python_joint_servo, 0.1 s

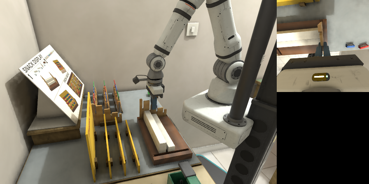R joints -64 19 133 0 28 -1, 227 335 98, 0 0 -100, 91 -42 0, 5. Torso joints 495. Base. Camera -288 836 537, 70 -55 -45, -62 -79 0
arm.servo_j([-1.109, 0.336, 2.317, 0.000, 0.489, -0.026])
arm.gripper.move(0.005)
torso.move(0.495)
base.move(0.000, 0.000, 0.000)

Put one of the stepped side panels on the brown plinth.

arm.gripper.move(0.016)
